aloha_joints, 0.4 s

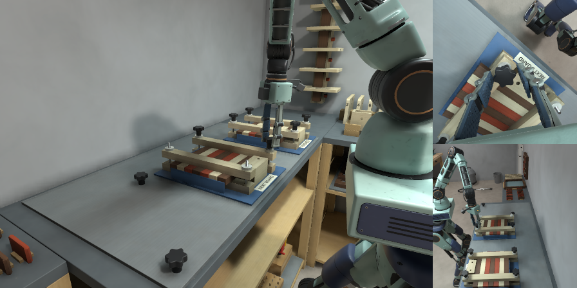R joints -8 33 -61 123 43 49 54, 325 -256 135, 2 3 -100, -72 70 1, 50. Torso joints 365. Base. Camera 147 590 401, 38 -87 -32, -92 -40 0
[-0.145, 0.581, -1.070, 2.145, 0.745, 0.857, 0.949, 0.36, 0.365, 0.000, 0.000, 0.000]

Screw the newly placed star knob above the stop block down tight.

[0.004, 0.462, -0.862, 2.151, 0.565, 0.765, 0.233, 0.36, 0.365, 0.000, 0.000, 0.000]
